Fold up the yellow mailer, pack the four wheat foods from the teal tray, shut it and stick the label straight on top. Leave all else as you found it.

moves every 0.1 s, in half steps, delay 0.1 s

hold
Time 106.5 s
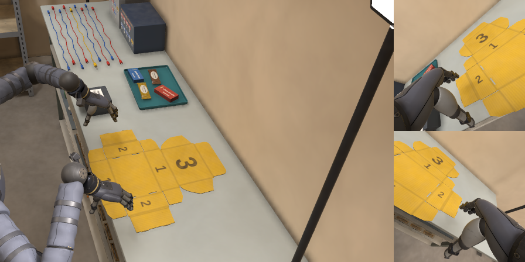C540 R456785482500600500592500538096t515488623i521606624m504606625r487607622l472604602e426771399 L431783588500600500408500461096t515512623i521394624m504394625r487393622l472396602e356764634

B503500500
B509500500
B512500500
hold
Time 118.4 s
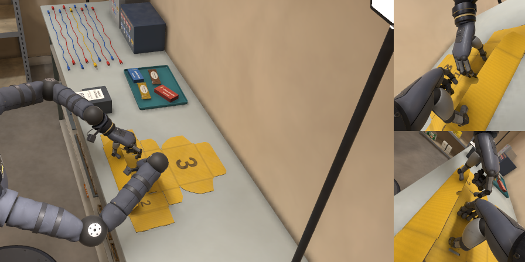C540 R479813539502600501461500592056t515511625i521583626m504582625r488583622l473585609e447785456 L461805561517598497402517513037t516489612i515418614m506456574r490460566l479461559e375775624

L499502502501510502500t496497499
L485494500501518504500
L468490497502528506500t497498499
L454494492502534508500
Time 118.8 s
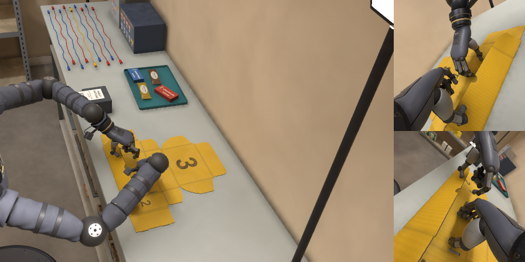C540 R479813539501600501461500592057t515511625i521583626m504582625r488583622l473585609e447785456 L457803560515599496404515524034t513487611i515418614m506456574r490460566l479461559e372773626

L447500490502536508500t499500500
Rt504507499 L447506488502538508500
Ri500499500 L450510493502538508500t501501501
L454510499502538506500t501501501
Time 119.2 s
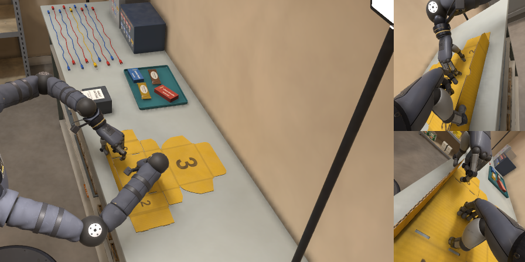C540 R479813539501600501461499592057t515511624i521583626m504582625r488583622l473585609e447785456 L446803558510599496412511546035t513487611i515418614m506456574r490460566l479461559e368772629

Rm499501500 L460502507499538502500t502501501
L469492515496538501500t502501501
L474486518496536499500t501501500
Rt504508501 L476486517498536499500e475488513
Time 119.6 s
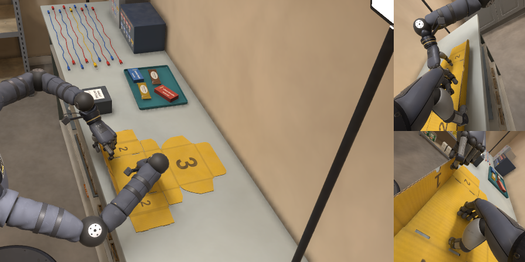C540 R479814539501600501461499592057t515511624i521583625m504582625r488583622l473585609e447785456 L437801560508599492430511571036t515488613i515418614m506456574r490460566l479461559e359771634

L476488519498536499500
Rm500501501 L479488521496536499500
L481496522491532496500
L486504525485526492500
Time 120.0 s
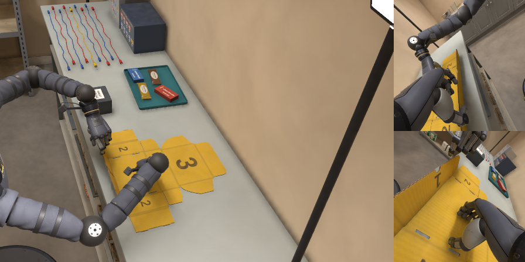C540 R479813539501600501461500592057t515511624i521583625m504582625r488583622l473585609e447785456 L431798563508599486450516585036t515489612i515418614m506456574r490460566l479461559e354770636

Rt504508500 L492514529476518490500
L497520532471512487500
L499526534469508486500
L503526534469506486500
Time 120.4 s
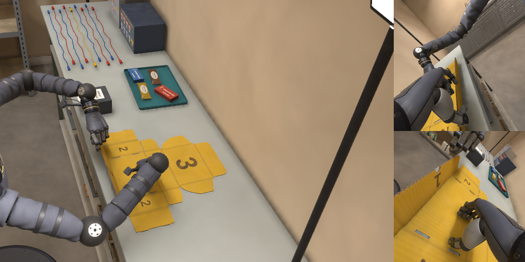C540 R479813539501600501461500592057t515511624i521583625m504582625r488583622l473585609e447785456 L429801569515593467462537585036t515489612i515418614m506456574r490460566l479461559e344778637

L518516534474506489500
Ri500498500 L536506533483504492500
Rt504509500 L555496526
L568488514e558500486
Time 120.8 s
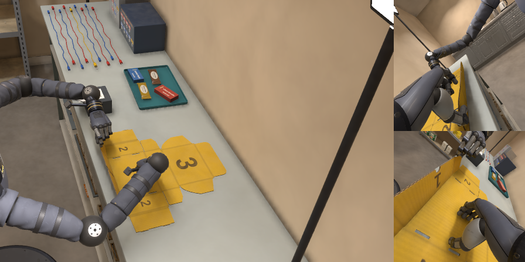C540 R479813539501600501461500592057t515511624i521583625m504582625r488583622l473585609e447785456 L433802574519587454467550580036t515489612i515418614m506456574r490460566l479461559e343782636

L572484498e566492483
L572488482e567490481
L563492466
L553496452500500500500
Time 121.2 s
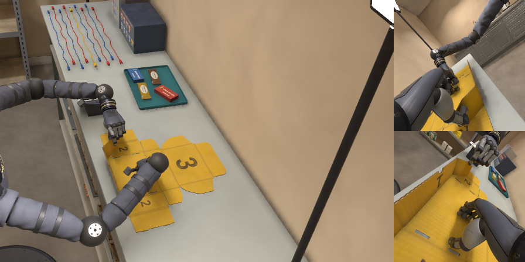C540 R479813539501600501461500592057t515511624i521583625m504582625r488583622l473585609e447785456 L448798571519587454467550580037t515489612i515418614m506456574r490460566l479461559e359782631

L537502442
Rm500502501 L521506436
L504512434
Rt504510500 L490516436
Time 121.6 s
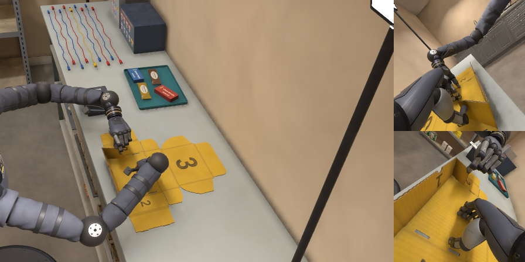C540 R479813539501600501461500592057t515511624i521583625m504582625r488583622l473585609e447785456 L452799558519587454467550580037t515489612i515418614m506456574r490460566l479461559e366783627

L480518450
L478516465t500499500e487502506
L487512483
Ri500497501
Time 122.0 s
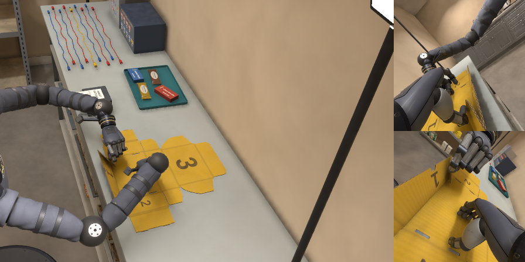C540 R479813539501600501461500592057t515511624i521583625m504582625r488583622l473585609e447785456 L447801549520587454467550580036t514488612i515418614m506456574r490460566l479461559e364784627

hold
hold
hold
Ri500497500 Lt501501501
L509506504
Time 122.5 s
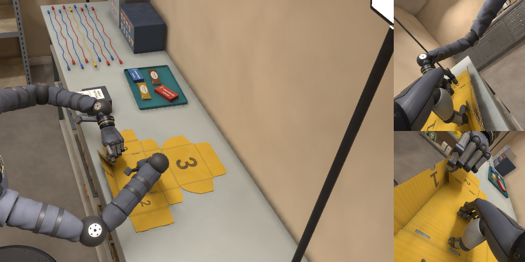C540 R479813539501600501461499592057t515511624i521583626m504582626r488583622l473585609e447785456 L447801549519587454467550580036t514488612i515418614m506456574r490460566l479461559e364784627

L512508505
hold
Lt501500500
hold
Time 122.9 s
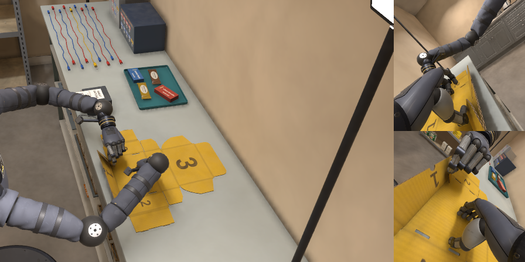C540 R479813539501600501461499592057t515511624i521583626m504582625r488583622l473585609e447785456 L448802550519587454467550580037t515489613i515418614m506456574r490460566l479461559e364784627

Lt501500499
Ri500496499 L508504506
Rm500501500 L519498517
L530494533
L531490551
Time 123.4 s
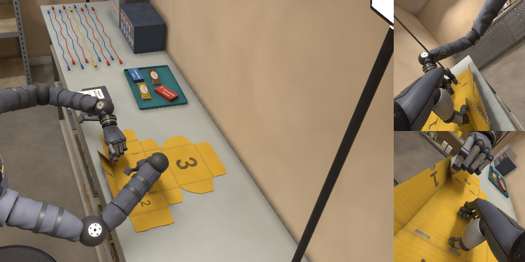C540 R479814539502600500461500592056t515511624i521581625m504583625r488583622l473585609e447785456 L450801553519587454467550580036t516489612i515418614m506456574r490460566l479461559e365784626

L525490566
Rt504510500i500498501 L510494572t499500501
L500500573
Rm500501501 L507506569t499500500e489488512
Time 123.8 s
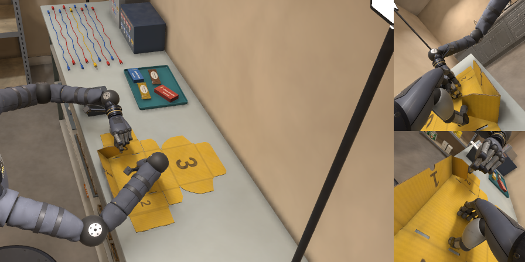C540 R479813539501600501461500592056t515511624i521581625m504583625r488583622l473585609e447785456 L452798567520587454467550580037t515489613i515418614m506456574r490460566l479461559e363783628

L527510567
L553514564
Ri500499501 L569520561501498504500
L568524556510492507500
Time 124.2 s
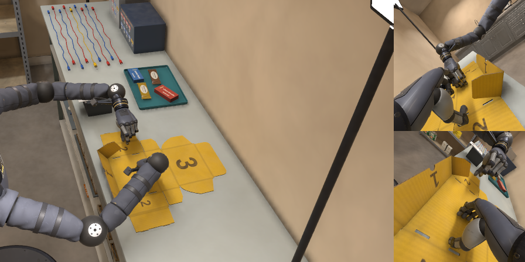C540 R479813539501600501461500592056t515511625i521581625m504582625r488583622l473585609e447785456 L459800579519586454467550580036t515489612i515418614m506456574r490460566l479461559e366781627

Rt504510499 L558528550522486510500
Ri500499500 L549530548529482513500
Ri500499500 L547534547529480515500
Ri500499500 L545536548529480515500
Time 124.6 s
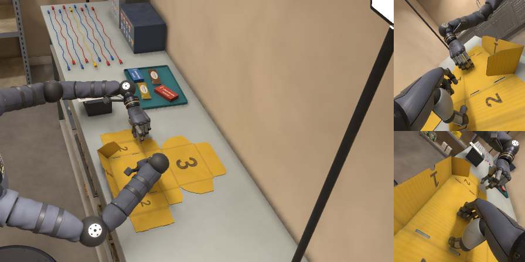C540 R479813539501600501461499592056t515511624i521582626m504583625r488583622l473585609e447785456 L471806591515595472453532583036t515489612i515418614m506456574r490460566l479461559e378775621

Rt504510500i499500500 L545536548529480515500
Ri499500500 L541534542527482513500e535468478
Ri500501500m500500501 L535530534522486510500
L524530518512492505500
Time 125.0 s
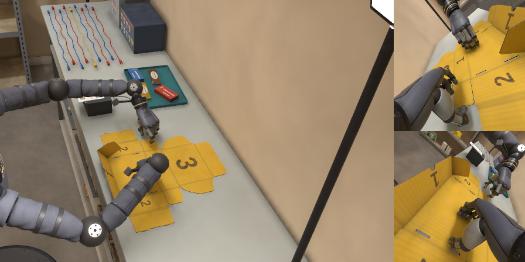C540 R479813539501600501461499592056t515511624i521582625m504583625r488583622l473585609e447785456 L478813600509599492441512580037t515489612i515418614m506456574r490460566l479461559e385769616

L511532503
L506528498
L508518498
L510512493
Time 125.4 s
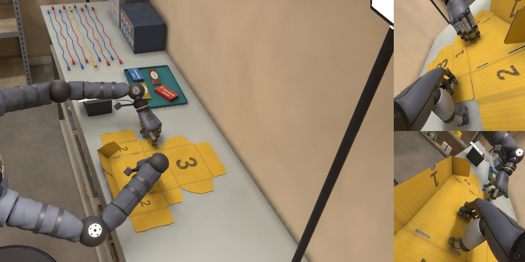C540 R479813539501600501461499592056t515511624i521582625m504583625r488583622l473585609e447785456 L479816600508599494440510579036t515488612i515418614m506456574r490460566l479461559e386770615

L511512487
Rm500499501 L512512484
Rt504510501 L511512487t501501501
L508508492
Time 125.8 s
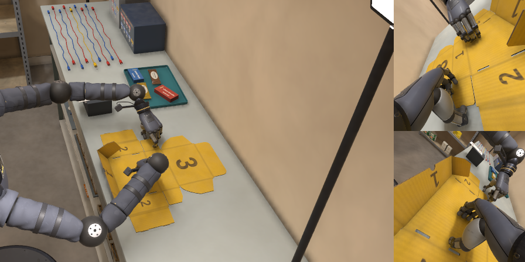C540 R479813539501600501461499592056t515511624i521582625m504583625r488583622l473585609e447785456 L480817598508599494440510579037t514489612i515418614m506456574r490460566l479461559e387771614

L507504494t502500501
Rt504510500 L508496498
Ri500502501 L506486498
L507476496t502499500
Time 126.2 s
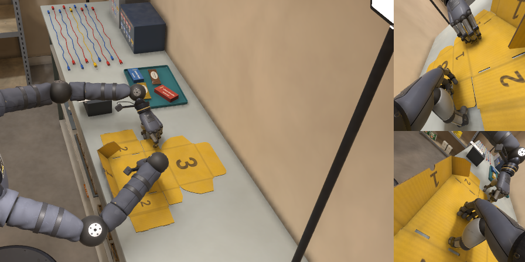C540 R479813539502600501461500592056t515511625i521581625m504582625r488583622l473585609e447785456 L480815597508599494440510579038t515490613i515418614m506456574r490460566l479461559e387770614

L509472493
Rt504510499i500503500 L511470488t502498500
L512468484t502498499
L515470479t502497499
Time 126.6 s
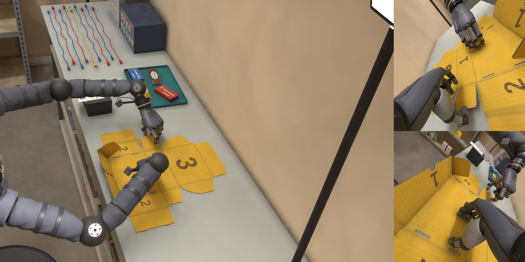C540 R479813539501600501461500592056t515511625i521581625m504582625r488583622l473585609e447785456 L481807595508599494440510579038t515490613i515418614m506456574r490460566l479461559e388767614

Ri500503500 L514478477
Rm500499500 L514484477t501497499
L514492482
Ri500504500 L511500488t501497499
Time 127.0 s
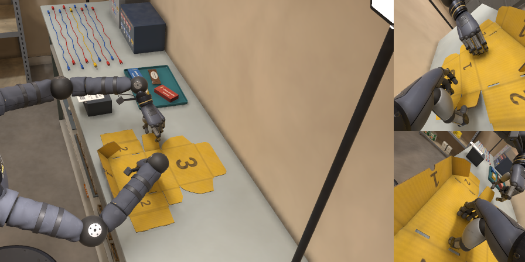C540 R479813539501600501461500592056t515511624i521582625m504583625r488583622l473585609e447785456 L482802592508599494440510579037t515489613i515418614m506456574r490460566l479461559e389765613

hold
Lt501498499
hold
L506512500
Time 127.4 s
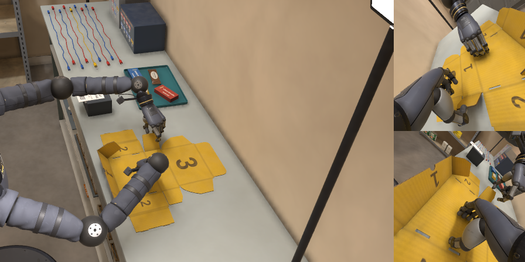C540 R479813539501600501461500592056t515512624i521582625m504583625r488583622l473585609e447785456 L483802591508599494440510579036t516488612i515418614m506456574r490460566l479461559e390764612

Rt503509500 L500516515
Ri500503501 L494524531e485504515
L491530542494500500500t500500501
Rm501498501 L489530543488500495500t499502501
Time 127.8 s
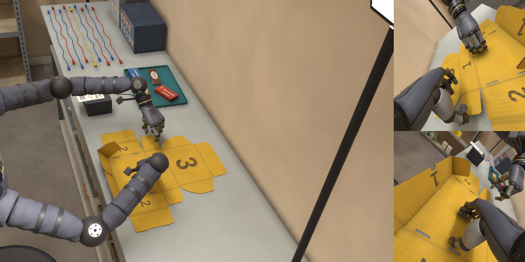C540 R479813538501600501461500592056t515512624i521582625m504583625r488583622l473585609e447785456 L481804595508599494440510580035t516487611i515418614m506456574r490460566l479461559e389765614

L492534531479500491500
Rm501497500 L498534521471502487500
Ri500504500 L501532512468502488500
L505528503472502489500
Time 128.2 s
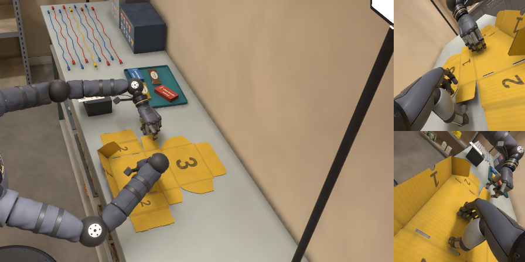C540 R479813538501600501461499592056t515512624i521582626m505582625r488583622l473585609e447785456 L479810600516596477442528577036t515488612i515418614m506456574r490460566l479461559e385771616

Rt504508500m500498500 L512518484484502494500
L518506470
Rm499499500 L520484467496500499500
L518468470491500498500
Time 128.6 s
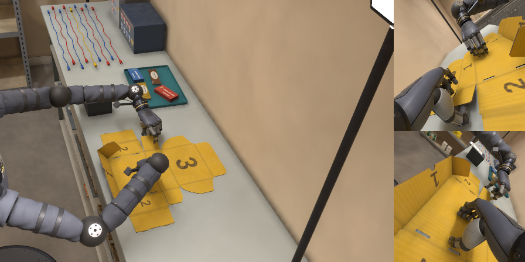C540 R479813538501600501461500592055t515512624i521582625m505582625r488583622l473585609e447785456 L481811594519592466444539574037t515489612i515418614m506456574r490460566l479461559e386776613

L520458467488500495500
L522460460486500496500
L526470453486500496500e511498488
L530482446486502496500e515498481
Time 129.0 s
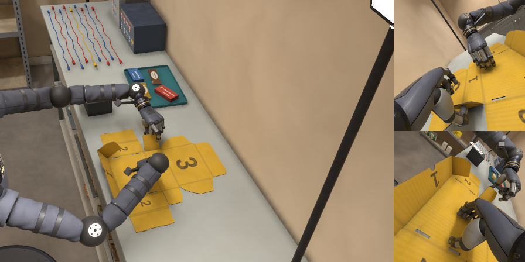C540 R479813538501600501461500592055t515512624i521582625m504581625r488583622l473585609e447785456 L484802587522588459446546570037t515489612i515418614m506456574r490460566l479461559e387775613

Rt503507500m500500501 L532500443488500495500t500499500
L530518444489500497500
L527536449493500498500
L525548457
